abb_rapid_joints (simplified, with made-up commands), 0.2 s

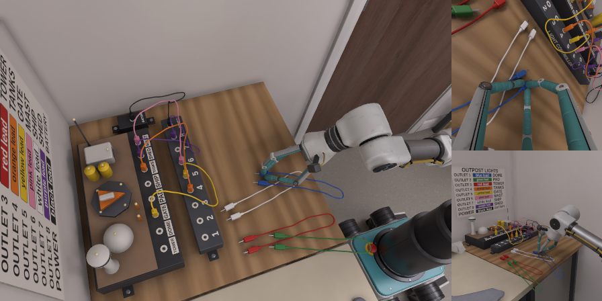R joints -11 -5 -2 124 -17 -74 76, 488 -290 19, 60 -19 -77, 12 -94 32, 5, tips 0 -11 199, 4 2 198, -9 7 199. Torso joints 422. Base. Camera 756 39 802, -20 -47 -86, -95 32 5
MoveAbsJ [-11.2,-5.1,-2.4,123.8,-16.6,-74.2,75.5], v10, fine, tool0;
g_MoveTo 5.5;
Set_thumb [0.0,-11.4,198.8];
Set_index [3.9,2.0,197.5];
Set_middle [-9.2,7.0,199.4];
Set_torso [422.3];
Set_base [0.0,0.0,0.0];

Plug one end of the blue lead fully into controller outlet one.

MoveAbsJ [-9.9,-5.1,-2.6,126.1,-16.6,-77.7,74.7], v100, fine, tool0;
g_MoveTo 0.0;
Set_thumb [0.0,-5.9,197.1];
Set_index [2.2,1.6,197.1];
Set_middle [-2.2,0.0,195.9];
Set_base [-0.1,0.0,0.0];
